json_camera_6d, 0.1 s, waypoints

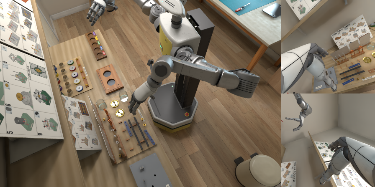R -263 -397 1002, -46 88 6, 22 18 -96, 104, tips 9 -10 133, 25 112 135, 6 113 135, -11 113 131. L 7 45 880, 8 52 85, 83 -50 23, 104, tips 9 10 133, 25 -112 135, 6 -113 135, -11 -113 131. Base. Camera 2061, -8 -51 -85
{"right": {"position": [-0.263, -0.397, 1.002], "rotation": [0.859, 0.429, 0.278, 0.219, 0.182, -0.959], "gripper": 0.104, "thumb": [0.009, -0.010, 0.133], "index": [0.025, 0.112, 0.135], "middle": [0.006, 0.113, 0.135], "ring": [-0.011, 0.113, 0.131]}, "left": {"position": [0.007, 0.045, 0.880], "rotation": [-0.544, -0.692, 0.474, 0.835, -0.502, 0.225], "gripper": 0.104, "thumb": [0.009, 0.010, 0.133], "index": [0.025, -0.112, 0.135], "middle": [0.006, -0.113, 0.135], "ring": [-0.011, -0.113, 0.131]}, "base": [0.000, 0.000, 0.000]}

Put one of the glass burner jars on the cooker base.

{"right": {"position": [-0.317, -0.390, 1.079], "rotation": [0.854, 0.485, -0.187, -0.334, 0.237, -0.912], "gripper": 0.104, "thumb": [0.009, -0.010, 0.133], "index": [0.025, 0.112, 0.135], "middle": [0.007, 0.113, 0.135], "ring": [-0.011, 0.113, 0.131]}, "left": {"position": [0.007, 0.046, 0.880], "rotation": [-0.538, -0.695, 0.476, 0.839, -0.498, 0.221], "gripper": 0.104, "thumb": [0.009, 0.010, 0.133], "index": [0.025, -0.112, 0.135], "middle": [0.006, -0.113, 0.135], "ring": [-0.011, -0.113, 0.131]}, "base": [0.000, 0.000, 0.000]}
